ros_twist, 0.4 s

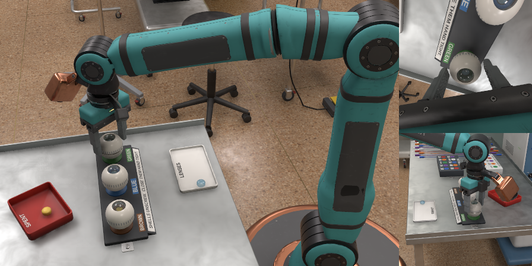R 485 -373 920, 0 0 -100, 97 25 0, 67. Camera 807 457 1655, -45 -64 -63, -82 57 1

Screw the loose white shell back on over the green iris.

twist: {linear: {x: 0.000, y: -0.001, z: 0.000}, angular: {x: 0.01, y: -0.01, z: 2.06}}
gripper: {position: 0.067}
